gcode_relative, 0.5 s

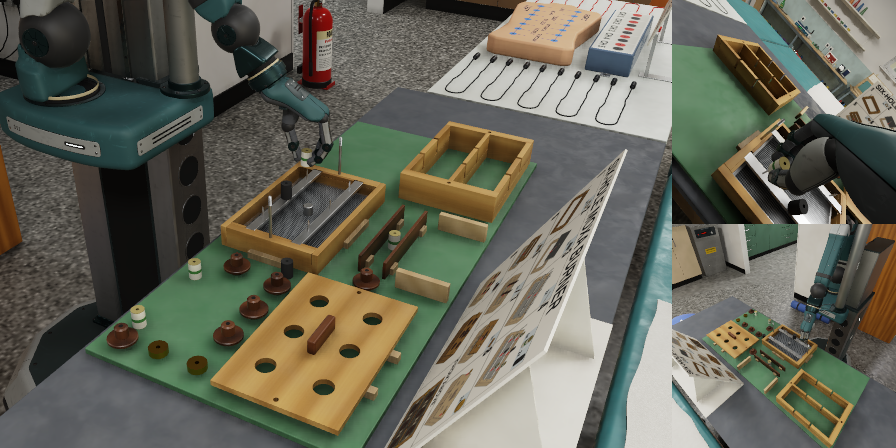R -32 439 92, 0 -1 -100, -17 99 -1, 10, tips 15 35 124, 24 59 126, 7 60 125. Base. Camera 960 985 664, -76 -37 -53, -46 89 3

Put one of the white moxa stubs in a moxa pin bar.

G91 G1 X-0.1 Y1.2 Z-0.5 A0.6 B0.1 C0.4 S0.0
